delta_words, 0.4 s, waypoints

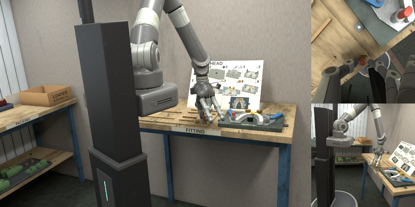R 206 472 1360, 2 100 -4, 32 -4 -95, 26, tips 0 -26 176, 30 124 157, 0 24 178, -30 125 157. Base. Camera 523, -2 27 96, 100 9 0

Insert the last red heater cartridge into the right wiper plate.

R right 0 close 11t500507500i500500500m500494500r500500500 B500500500
